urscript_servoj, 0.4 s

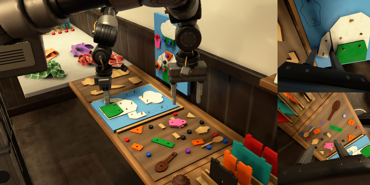R joints 108 37 -126 103 -62 8 82, 522 -311 169, 0 0 -100, -95 32 0, 66. L joints 84 -1 -123 114 -61 -17 6, 339 48 29, -1 0 -100, -28 -96 0, 43. Torso joints 893. Base. Camera 153 -964 607, 27 83 -48, 94 -34 -6
servoj([1.8784, 0.6455, -2.2066, 1.7916, -1.0840, 0.1431, 1.4340]) # right
rq_move(102) # right
servoj([1.4739, -0.0191, -2.1417, 1.9894, -1.0730, -0.3023, 0.1001]) # left
rq_move(155) # left
set_torso([0.893])
set_base([0.000, 0.000, 0.0000])

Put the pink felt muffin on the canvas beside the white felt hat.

servoj([1.8594, 0.6296, -2.2032, 1.7806, -1.0763, 0.1347, 1.4414]) # right
rq_move(78) # right
servoj([1.4981, -0.0168, -2.1261, 2.0146, -1.0844, -0.2874, 0.1206]) # left
rq_move(142) # left
set_base([0.000, 0.000, -0.0001])
